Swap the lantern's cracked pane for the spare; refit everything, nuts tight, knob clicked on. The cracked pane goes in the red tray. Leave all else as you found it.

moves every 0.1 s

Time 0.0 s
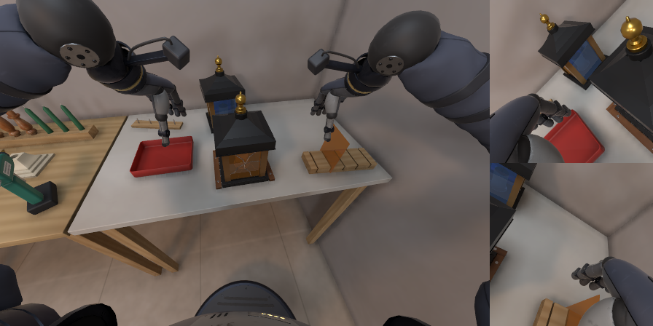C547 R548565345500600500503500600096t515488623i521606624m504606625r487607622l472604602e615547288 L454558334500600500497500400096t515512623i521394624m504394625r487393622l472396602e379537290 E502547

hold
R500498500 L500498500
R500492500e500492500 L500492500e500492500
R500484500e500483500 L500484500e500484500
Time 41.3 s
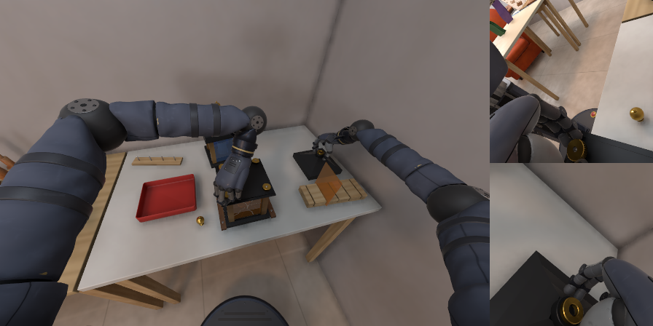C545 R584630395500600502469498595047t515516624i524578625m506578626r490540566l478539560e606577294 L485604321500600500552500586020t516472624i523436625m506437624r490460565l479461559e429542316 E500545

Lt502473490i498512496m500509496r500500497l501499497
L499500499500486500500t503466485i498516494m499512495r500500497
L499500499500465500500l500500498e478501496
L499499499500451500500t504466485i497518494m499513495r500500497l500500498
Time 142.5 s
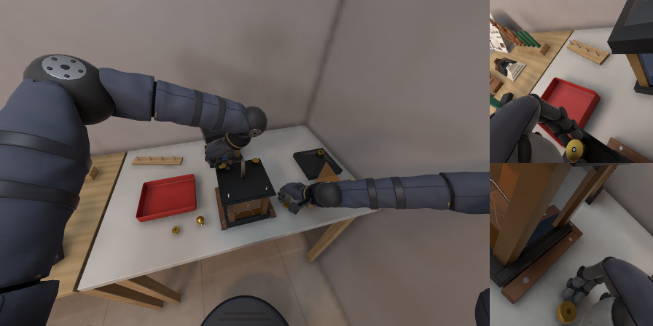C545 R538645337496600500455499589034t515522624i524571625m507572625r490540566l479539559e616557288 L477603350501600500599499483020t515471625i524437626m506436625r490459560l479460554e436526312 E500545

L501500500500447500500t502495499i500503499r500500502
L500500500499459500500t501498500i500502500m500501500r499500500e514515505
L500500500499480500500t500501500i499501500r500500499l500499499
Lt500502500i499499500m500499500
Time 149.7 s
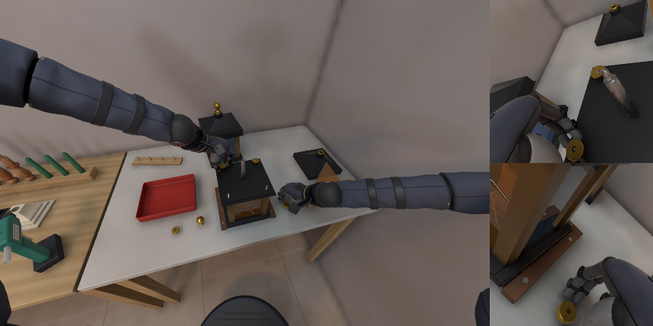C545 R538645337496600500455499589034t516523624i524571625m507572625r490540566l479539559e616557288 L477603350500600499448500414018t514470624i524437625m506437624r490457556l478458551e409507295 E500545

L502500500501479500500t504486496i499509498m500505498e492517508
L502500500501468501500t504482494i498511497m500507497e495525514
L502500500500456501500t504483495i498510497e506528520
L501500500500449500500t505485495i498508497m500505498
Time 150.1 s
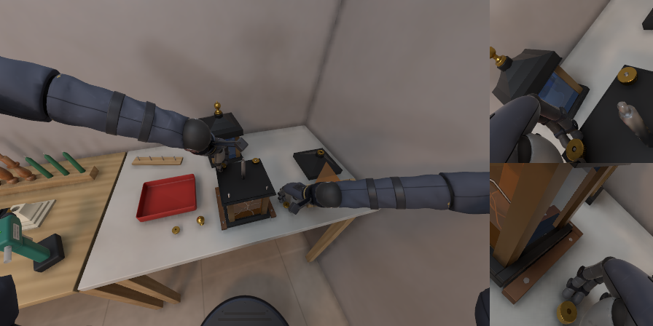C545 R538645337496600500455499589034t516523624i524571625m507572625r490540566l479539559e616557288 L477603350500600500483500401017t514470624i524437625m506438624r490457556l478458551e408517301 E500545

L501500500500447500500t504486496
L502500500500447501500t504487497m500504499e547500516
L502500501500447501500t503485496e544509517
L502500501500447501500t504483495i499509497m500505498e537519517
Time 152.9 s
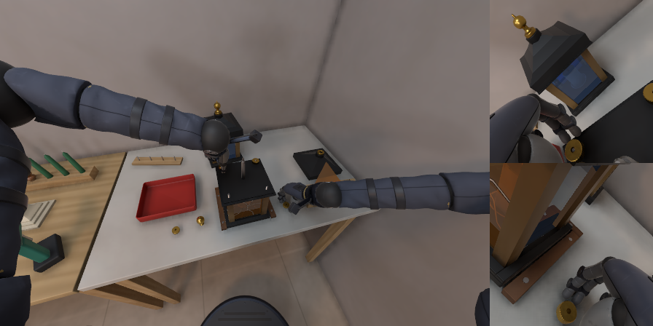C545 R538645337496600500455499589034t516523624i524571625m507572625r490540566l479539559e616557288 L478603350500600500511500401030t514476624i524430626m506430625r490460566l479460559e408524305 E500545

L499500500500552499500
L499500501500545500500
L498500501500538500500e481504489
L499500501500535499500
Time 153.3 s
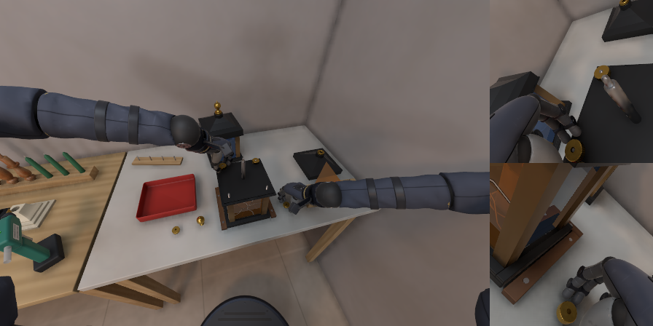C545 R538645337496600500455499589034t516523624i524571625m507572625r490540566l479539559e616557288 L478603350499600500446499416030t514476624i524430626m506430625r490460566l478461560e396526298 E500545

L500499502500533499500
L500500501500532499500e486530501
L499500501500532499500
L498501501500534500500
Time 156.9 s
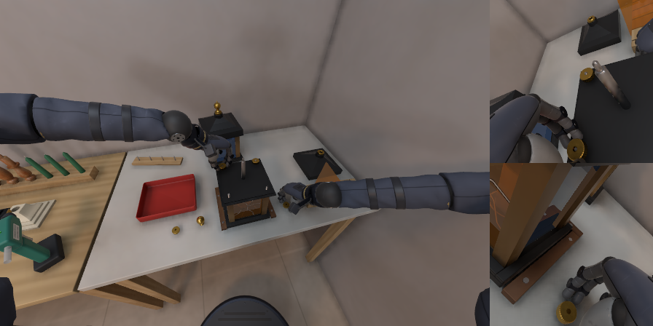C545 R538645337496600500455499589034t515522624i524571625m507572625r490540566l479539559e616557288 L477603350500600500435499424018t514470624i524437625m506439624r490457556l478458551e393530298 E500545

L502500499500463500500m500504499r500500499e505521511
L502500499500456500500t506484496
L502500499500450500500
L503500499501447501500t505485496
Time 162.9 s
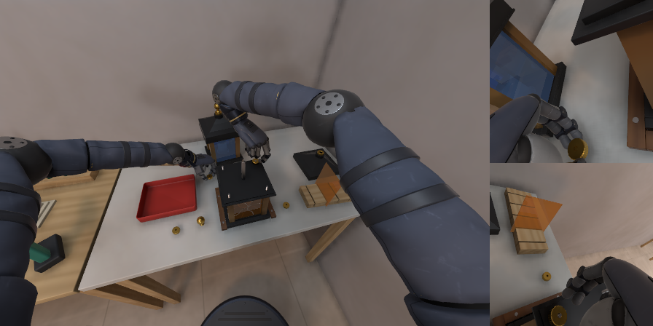C545 R506598358501600499581499442034t515523624i524571625m507572625r490540566l479539559e534538313 L457641371500600500437500422018t515470624i524437626m506439625r490457557l478458551e393553302 E500545

Lt502490498i499509498m500502500
R501500500 Lt502492498i499508498m500501500
Lt502493498i499507498
R500503499501500501500t500503500i499498500m500498500 L500502500t501495499i499506498m500499500r500500501
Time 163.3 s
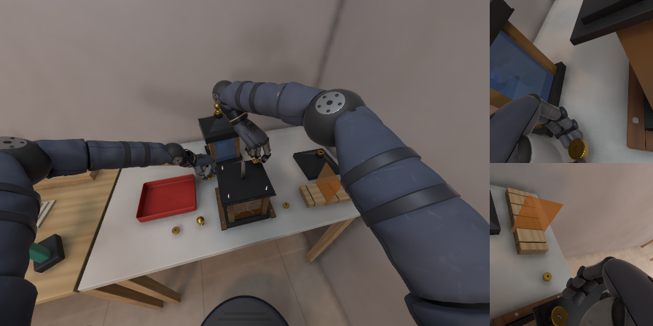C545 R506599358501600500582499442034t515523624i524571625m507572625r490540566l479539559e534537313 L457641371500600500437500422019t515471624i524437626m506438625r490457556l478458551e393553302 E500545

R501509499t501512498i499494499m499494499r500500498l500500499e507505502 L500506500t501496499i499505498r500500502l500501502
R501513499t500505499i499497499m500497499r499500500l500499500e507510502 L500510499501500499500i499505499r500501503
R501514499t499497500i500501500m500501500r500500501e503511503 L500511499l500501502
R500510499r500500501e503507501 L500509499t501493499i499506499m500502499
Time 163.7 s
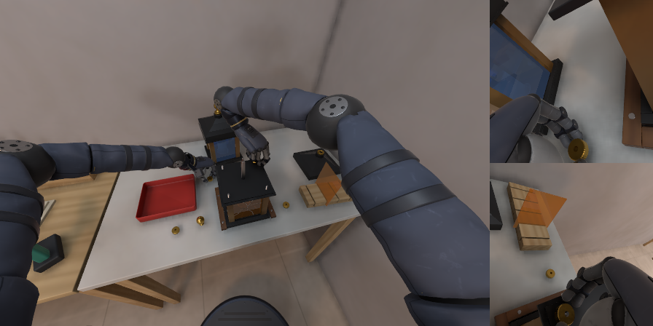C545 R506603357500600500582500442028t515526623i523568625m506569625r490540566l478539559e536540314 L457644370501600501437502422020t515472624i524436626m506437625r490458559l478459553e393555302 E500545

Rt499495501 L500504500i499507498r500500499l501500500
R500501500t500498501
Li499506498
Rt500505500i500496500m500496500 Lt501497499i499503499
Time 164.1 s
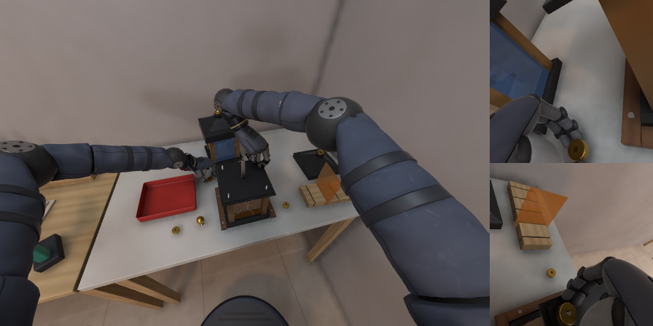C545 R506604358500600500582500442032t515523625i523569625m506570625r490540566l478539559e536541315 L457645371501600501437502422019t515472625i524437626m506438625r490458558l479459553e393556303 E500545

Rt500506500 Lt501500500i500499500m500499500r500500501l499500500
Rt500506500i500496500m500496500 Lt500501500i500498500m500498500
Rt500505500i500496500m500496500 Lt500503500i500497500m500497500
Rt501509498i500497499m500497499 Lt500504500i500497500m500496500
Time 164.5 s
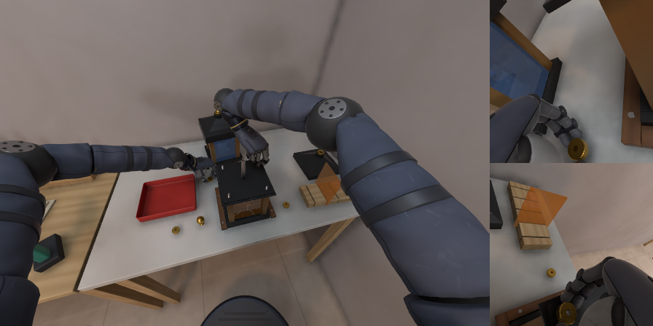C545 R506604358500600500582500442021t515528625i523564625m506565625r490540566l478539559e536541315 L457645371501600501437502422023t515473624i524434626m506436625r490458559l478459553e393556303 E500545

Rt503529489i498487496m499488495r500500498l501501498 Lt500507500i500493500m500493500r500501502l501500502
Rt506544476i497479491m499481490r500500497 Lt500508500r500502503
Rt506543476i497479491m499481490r500500497l501501497 Li500497499r500501505l500500503
Rt506542477i497478491m499480490r500500497 Lt500506500r500500504l500500502
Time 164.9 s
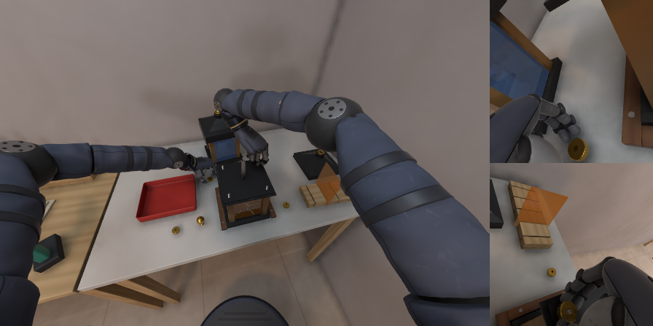C545 R506604358500600500582500442016t515532624i524563625m506563624r490540563l479540557e536541314 L457645371501600501437501422035t515479624i524429625m506430625r490460563l478460556e393556303 E500545

Rt506539480i497479492m499481492r500500497l500500498 Lm500499501r500500502
Rt505535483i497482493m499483493r500500497l500500498 Lr500500502l500500502
Rt504530487i497486495m500487495r500500497l500500498
Rt503523492i498490497m500491497r500501497l500501498 Lt500501501l501501503
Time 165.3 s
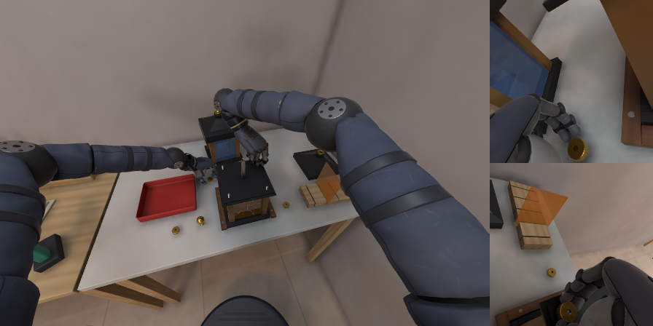C545 R506604358500600500582500442017t515531624i524563625m506563624r490540560l479540554e536541314 L457645371501600501437501422037t515481624i524429625m506429626r490460566l478460558e393556303 E500545

Rt502516495i499493498m500494498l500501498
Rt501511497i499495499m500496499r500501498l500501498 Lt500500501l501501501
Rt501509498i499497499m500498499r500501498l500501498
Rt501509498
Rt501513496i499495498m500496498r499501499 Lt500499500
Rt502519494i499492498m500493497r499502499
Rt502523492i498490497m500491497
Rt503527490i498488496m500489496 Lt500499500
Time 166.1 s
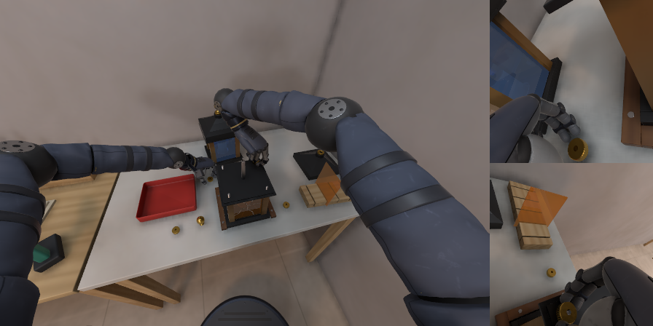C545 R506604358500600500582500442018t515530624i524563625m506563624r490542556l478542551e536541315 L457645371501600501437501422037t515480625i524429625m506429626r490460566l479461560e393556303 E500545

R501500499500489500500e508499501 Lt500498500
R501501499500468500500t503526490m499490495e520502504
R501500500500452500500t502524491i498489496m499491496e529502505
R501500501500447500500t500523492i498490497m499493497e530486500 Lt500498499
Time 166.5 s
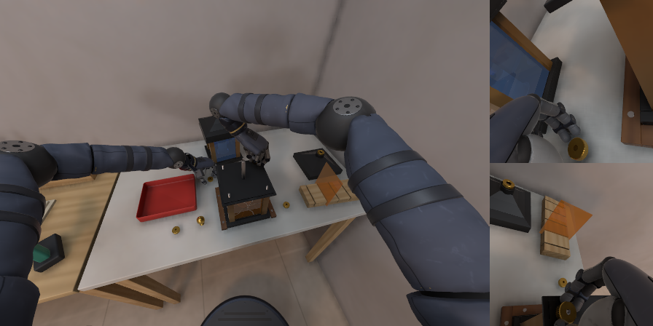C545 R506604358500600500598500478017t517530624i524563625m506562624r490543556l478542551e543542316 L457645371501600501437501422036t515480625i524429625m506429626r490460566l479461560e393556303 E500545

R501500501501447500500t499522492m500493497
R501500500501447500500e531476496 Lt500498499
R501500500500446500500t500521493
R501500500500447500500
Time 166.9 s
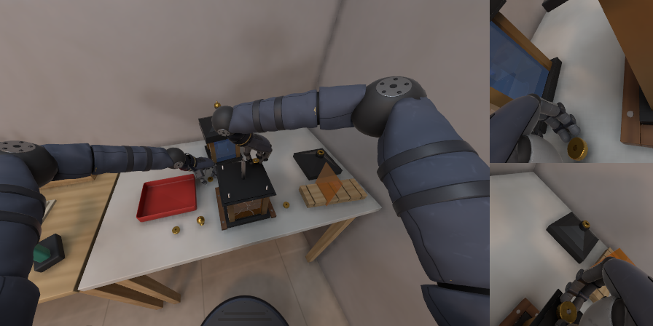C545 R506604358499600501584500554017t516531624i523563625m506562624r490543556l478542551e557533315 L457645371501600501437501422035t515478624i524429625m506429626r490460566l479461560e393556303 E500545

R501500500500447500500t500520493m500493497
R501500501500447500500i499490497
R501500500500447500500t499519493
R501500500501447500500t499520493e545503487
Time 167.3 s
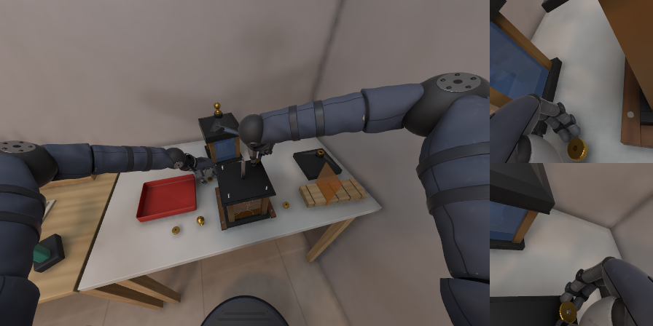C545 R506604358500600500523500597017t516531624i524563625m506563624r490543556l478542551e575531311 L457645371501600501437502422035t515478624i524429625m506429626r490460566l479461560e393556303 E500545

R500500500501448500500 Lt500500501
R500500500500450501500t500522492i498488496m500491496
R500500501500454501500t501523492m500490496e528508489
R500500501500460501500m500489496
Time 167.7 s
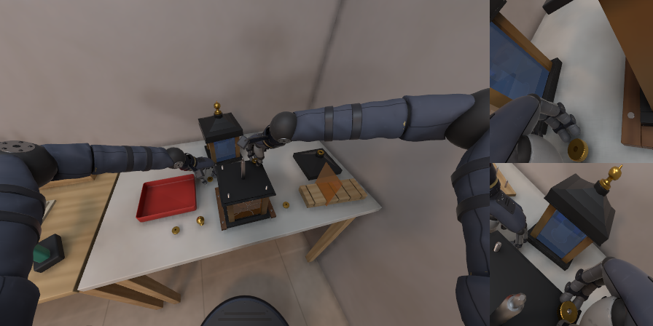C545 R506604357500600500459500591017t514531624i524563625m506564624r490543556l478542551e590534306 L457645371501600501437502422035t515478625i524429625m506429626r490460566l479461560e393556303 E500545

R500500501500464501500
R500500501500466501500
R500500501500466500500t502521492m500490496e505517501
R500500501500465500500 Lt500501500
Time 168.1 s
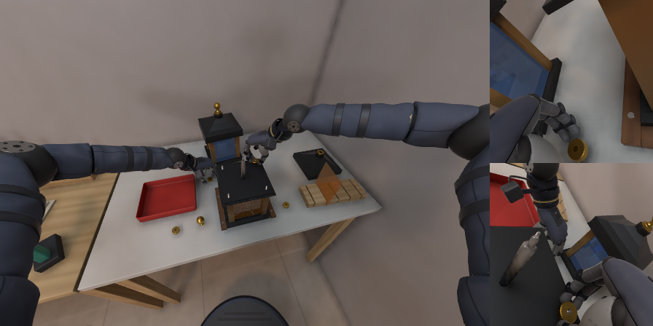C545 R506604357500600500415500553017t514531624i524563625m506563625r490543556l478542551e594539305 L457645371501600501437501422035t515478625i524429625m506429626r490460566l479461560e393556303 E500545

R499500500500464500500t502520493i498489496m500491496
R500500500501460500500e487527511
R500500500501456500500
R499500500500452500500t503522492m499490496
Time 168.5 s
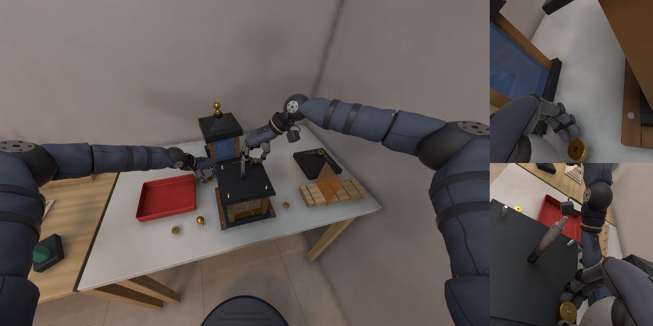C545 R506604358500600501400500498017t514531624i524563625m507563624r490543556l478542551e589550309 L457644371501600501437501422035t515478625i524429625m506429626r490460566l479461560e393555303 E500545

R499500500500449500500e456511518
R499500500501447500500t503523492i497488496 Lt501501500
R499500500501446499500 Lt501501499
R499501500501446499500t503524491m500490496e436499511
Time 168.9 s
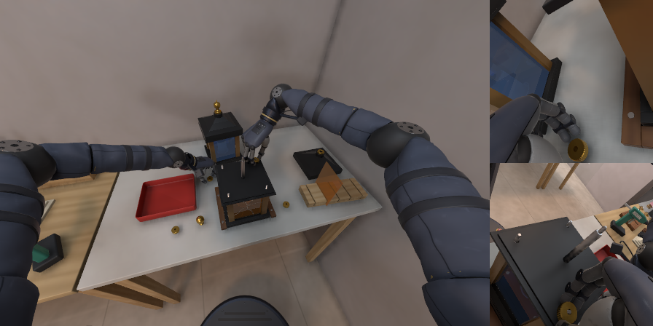C545 R506603358499600500429499429017t515531624i523563625m506563624r490543556l478542551e569554316 L457644371501600501437501422035t515479624i524429625m506429626r490460566l479461560e393555303 E500545

R500501499501447499500
R500500499501455498500 Lt500501500
R500500499501465498500 Lt500500501m500501499
R500501499501470498500e465484497 Lt500489498i499505499m500506498r500500498l500500499e500499500
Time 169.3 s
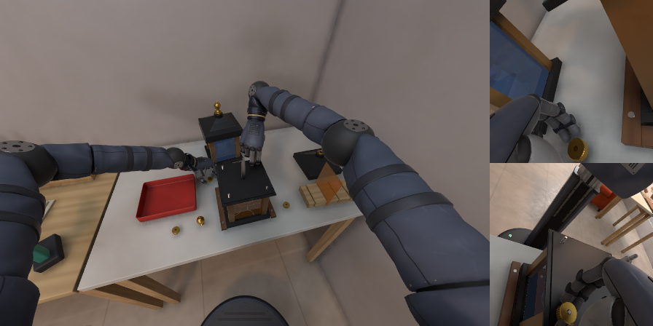C545 R506604357498600500487500401017t516530624i523563625m506562624r490543556l478542551e547554317 L457645371501600501437502422035t516479624i524429625m506429625r490460566l479461560e393556303 E500545

R500501499501473498500t500518494i499491497m500494497e469477495 Lt501478495i498510498m500511496r500500497l500500497
R500500500501484498500t500507498i500498499m500498499 Lt502474492i498512497m500511496r500500497l501500497
R501499500501494499500t499500500i500501500m500501500 Lt499508502i500495501m500494502r500500502l500500501
Rt499499500i500502500m500503500 Lt499513503m500491503r500500502l500500502
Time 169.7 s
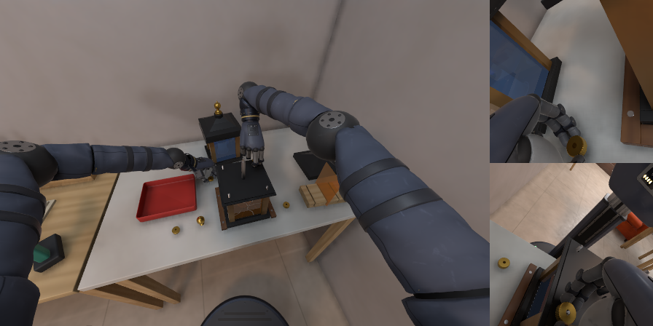C545 R506604357499600500512500401019t517528624i524563625m506562624r490543556l478542551e539548316 L457645371501600501437502422019t516468622i523433624m506435623r490460564l479461557e394556303 E500545

Rt499498500i500504500m500504500 Lt499514503i501494502m500490503
Rt500497499i500505500m500505500 Li501498501m500497501r500500501l500500501
Rt499496500m500504501r500498503l501498502 Lm500501500
R500500501m500503501r501497504l501497503
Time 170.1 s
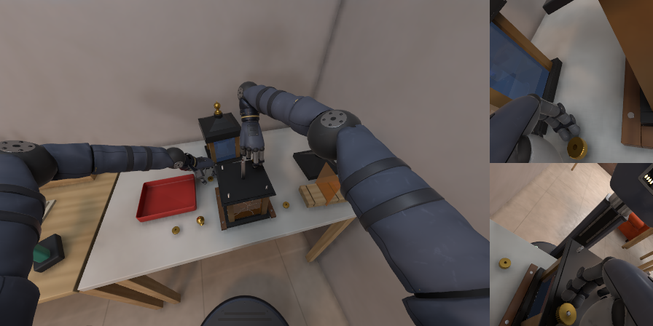C545 R506604357499600501512501401028t516525624i524568625m506567624r490542557l478541552e539548316 L457645371501600501437502422037t515480625i524428626m506427626r490460566l479461559e393556303 E500545

R500500501500504500500t499499501i500501501m500502501r500499505l500498505
R500501500500522500500r500500503l500499504 Lt500501500
R501500500500541500500t500501500i500501500m500501500r500500502 Li500501500
R502500500499551500500r500500502l501500502
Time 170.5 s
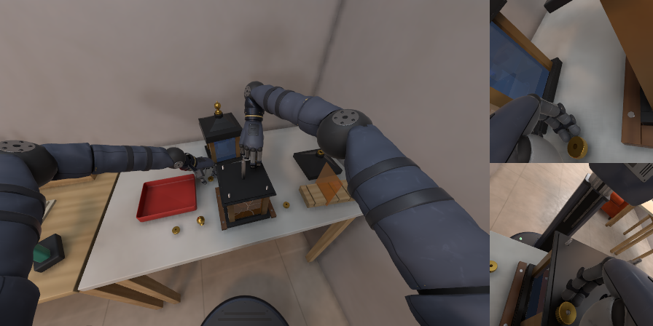C545 R507604358500600501482501402030t515524625i524569625m506569625r490541562l478539557e547548317 L457645371501600501437502422037t515480625i524428626m506428626r490460566l479461560e394556303 E500545

R501500500499553501500i500501500r500500502 Lt500501500
R500499500500553501500r500500502l501500502e567503493 Lt500499500
R500499500500553501500r500500502
R500499500500554501500r500500502e559494484 Lt501498500
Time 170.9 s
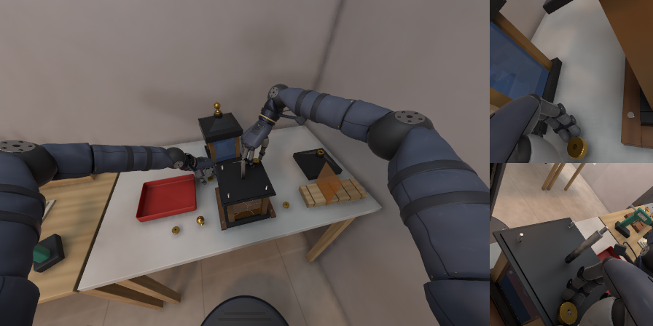C545 R506604358501600500419501442031t515524625i524570625m506569625r490541564l479539559e573548315 L457645371501600501437501422036t515480625i524429626m506428626r490460566l479461560e393555303 E500545

R500499500500554501500l500500501e550482481
R500499499500552501500r500499501 Lt501498500
R500500499500550502500e527466481 Lt501497500
R499500499501545502500
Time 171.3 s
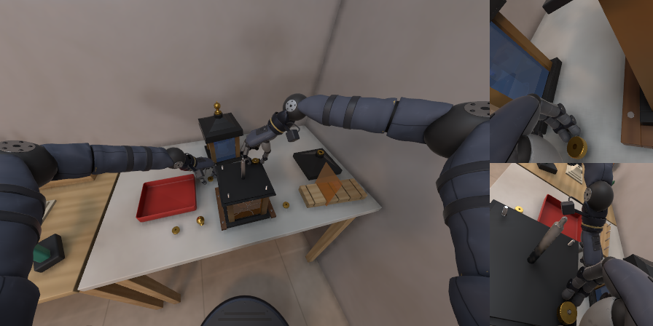C545 R506604358500600500401500514031t515524625i524570625m506569625r490540566l479539560e589538307 L457645371501600501437501422036t515480625i524429626m506428626r490460566l479461560e393556303 E500545

R499499500501540501500
R499500500500535500500 Lt501497499
R499500500500528500500e466446489
R500500499500522500500
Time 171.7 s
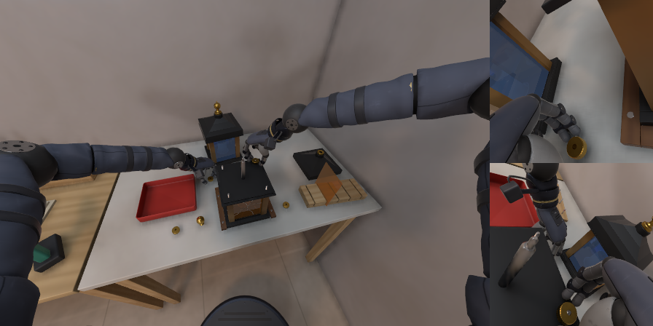C545 R506604358500600500421499561031t515524625i524570625m506569625r490540566l479539560e582517302 L457645371501600501437501422033t515477624i524429626m506428626r490460566l479461560e393556303 E500545

R501500500500518500500e460461489
R501500500500517500500e471476492 Lt500499500
R500500500499517500500e482487496
R500500500499518500500e490494498 Lt499500500
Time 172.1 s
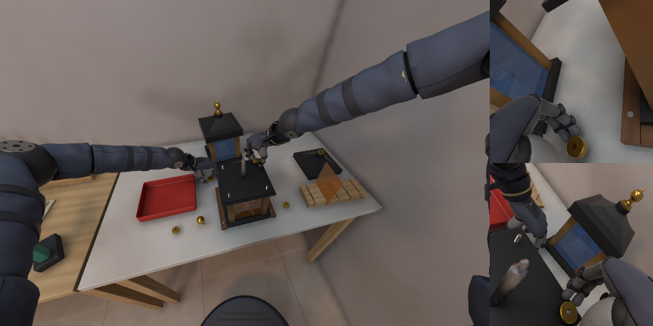C545 R507604357500600501437499577031t515524625i524570625m506569625r490540566l479539560e570505299 L457645371501600501437502422033t516476624i524429626m506429626r490460566l479461560e393555303 E500545

R500500500500525500500e499503503
R500500500500534500500e508515509 Lt499501501
R499500501500540501500e507523515 Lt500502501
R500500501500546500500e500531519
